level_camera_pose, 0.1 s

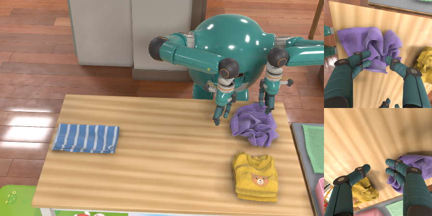R 242 1083 1114, -1 100 0, 48 0 88, 34, tips 0 -26 145, 12 25 147, -12 25 147. L 428 1086 1183, 1 100 -2, 4 -2 -100, 32, tips 0 25 145, 12 -24 146, -12 -24 146. Base. Camera 1993, 1 68 73, 100 -2 0
R560771529499600500548500588034t500500500i500500500m500500500 L607772546501600498504498400032t500500500i500500500m500500500 B500500500

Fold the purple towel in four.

R564771530499600500561500579035t500500501i500501500 L609773553501600498507498400032
